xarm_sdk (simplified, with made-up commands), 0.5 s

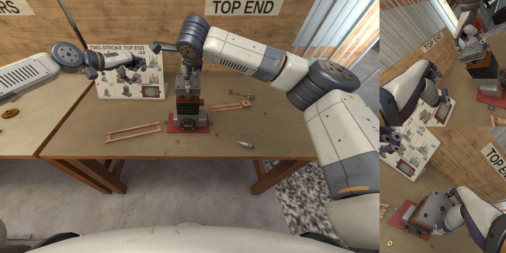R 618 6 251, 2 -1 -100, 100 0 2, 96, tips 16 -8 124, 24 103 125, 7 102 125, -10 43 56, -22 42 51. L 641 199 267, 32 -39 -87, -55 67 -50, 20, tips 17 -22 106, 17 -71 108, 6 -43 74, -10 -40 66, -21 -39 59. Base. Head 0 50. Camera 128 0 565, 64 0 -77, 0 -100 0
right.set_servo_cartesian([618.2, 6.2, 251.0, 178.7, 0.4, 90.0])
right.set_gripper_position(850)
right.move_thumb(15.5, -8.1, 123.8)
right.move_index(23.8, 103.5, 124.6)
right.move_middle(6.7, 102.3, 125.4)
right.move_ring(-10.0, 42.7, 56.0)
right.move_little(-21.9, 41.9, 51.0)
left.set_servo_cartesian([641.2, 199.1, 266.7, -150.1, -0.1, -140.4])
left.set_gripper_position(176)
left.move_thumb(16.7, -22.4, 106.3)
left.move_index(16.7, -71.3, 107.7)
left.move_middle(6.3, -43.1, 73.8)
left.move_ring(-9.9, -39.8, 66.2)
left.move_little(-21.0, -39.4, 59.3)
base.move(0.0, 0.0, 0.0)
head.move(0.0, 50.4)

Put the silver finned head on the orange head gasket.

right.set_servo_cartesian([617.2, 6.4, 219.7, 178.6, 0.3, 90.1])
right.set_gripper_position(715)
right.move_thumb(15.5, 32.9, 124.8)
right.move_index(22.5, 81.7, 128.1)
right.move_middle(5.8, 82.1, 125.3)
right.move_ring(-10.1, 42.5, 56.1)
right.move_little(-21.4, 41.5, 51.2)
left.set_servo_cartesian([640.5, 199.1, 267.2, -150.1, -0.1, -140.4])
left.set_gripper_position(180)
left.move_thumb(17.2, -21.7, 106.6)
left.move_index(16.1, -72.1, 107.5)
left.move_middle(6.3, -43.2, 73.9)
left.move_little(-20.8, -39.4, 58.8)
head.move(-0.1, 50.4)
